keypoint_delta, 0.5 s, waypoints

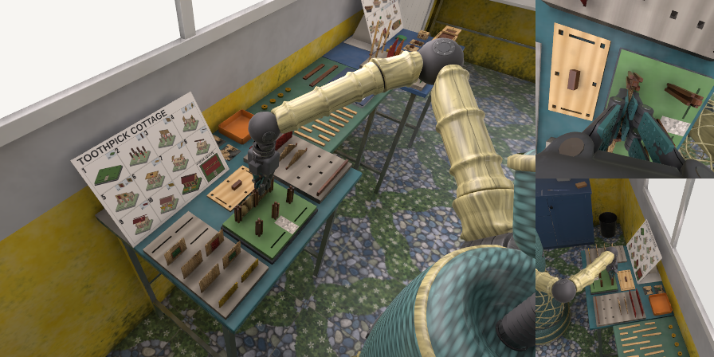R 8 806 734, 0 100 0, 80 0 -60, 3. Camera 890, 2 72 69, 100 -3 0

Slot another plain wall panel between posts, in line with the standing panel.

R500500500490501508512501491
